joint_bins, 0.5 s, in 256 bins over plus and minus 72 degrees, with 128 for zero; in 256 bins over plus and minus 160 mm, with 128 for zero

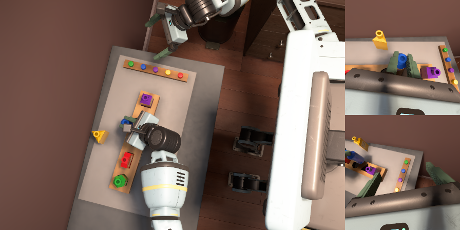R joints 105 67 -62 114 -108 61 22, 595 -295 207, 64 30 -70, 42 -91 0, 110. L joints 131 16 -106 97 -132 59 82, 638 -15 146, 71 -21 -67, -29 -96 -1, 21. Torso joints 333. Base. Camera 453 90 1076, 4 -17 -98, -98 -19 -1

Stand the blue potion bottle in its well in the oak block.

128 128 128 128 128 128 128 255 128 130 127 140 124 153 155 0 128 128 128 128
